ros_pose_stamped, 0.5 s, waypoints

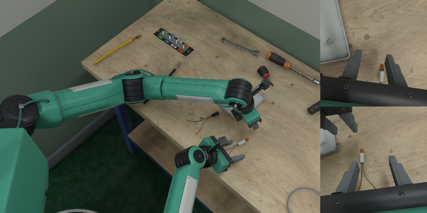R 714 250 72, 72 42 -56, 50 -87 0, 54. L 781 361 69, 30 9 -95, 38 -92 3, 43. Camera 565 -329 1225, -7 55 -83, 100 0 -8
right_pose: {position: {x: 0.7138, y: 0.2501, z: 0.0725}, orientation: {x: -0.854, y: -0.228, z: -0.452, w: 0.123}}
right_gripper: {position: 0.0539}
left_pose: {position: {x: 0.7815, y: 0.3611, z: 0.0694}, orientation: {x: -0.968, y: -0.194, z: -0.159, w: 0.016}}
left_gripper: {position: 0.0425}

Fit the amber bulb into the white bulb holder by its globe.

right_pose: {position: {x: 0.6991, y: 0.2043, z: 0.0990}, orientation: {x: -0.857, y: -0.222, z: -0.450, w: 0.118}}
right_gripper: {position: 0.0599}
left_pose: {position: {x: 0.7816, y: 0.3895, z: 0.0948}, orientation: {x: -0.933, y: -0.140, z: -0.329, w: 0.036}}
left_gripper: {position: 0.0545}
